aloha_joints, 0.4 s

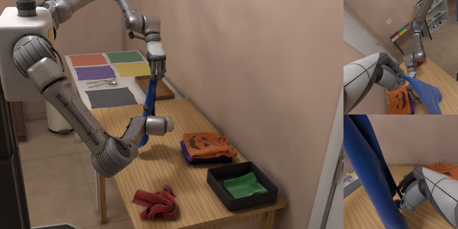R joints 32 37 -65 106 44 -24 66, 531 46 912, -30 73 -62, 93 37 0, 28, tips 15 28 134, 25 73 135, 7 73 135, -11 74 131. L joints 97 63 -97 128 101 -27 -8, 524 48 1148, 1 -9 -100, -9 99 -9, 0, tips 18 -48 132, 25 -60 135, 6 -59 135, -11 -55 131. Torso joints 849. Base. Camera 203 -1481 1747, 23 87 -44, 97 -24 4
[1.699, 1.096, -1.688, 2.227, 1.760, -0.470, -0.133, 0.00, 0.018, -0.048, 0.132, 0.025, -0.060, 0.135, 0.006, -0.059, 0.135, -0.011, -0.055, 0.131, 0.564, 0.641, -1.131, 1.848, 0.759, -0.426, 1.144, 0.27, 0.015, 0.028, 0.134, 0.025, 0.073, 0.135, 0.007, 0.073, 0.135, -0.011, 0.074, 0.131, 0.849, 0.000, 0.000, 0.000]

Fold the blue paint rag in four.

[1.699, 1.096, -1.687, 2.226, 1.761, -0.470, -0.133, 0.00, 0.019, -0.061, 0.126, 0.023, -0.050, 0.131, 0.006, -0.055, 0.133, -0.011, -0.055, 0.131, 0.568, 0.650, -1.134, 1.847, 0.771, -0.419, 1.139, 0.23, 0.015, 0.031, 0.134, 0.025, 0.072, 0.136, 0.007, 0.072, 0.135, -0.011, 0.070, 0.131, 0.849, 0.000, 0.000, 0.000]
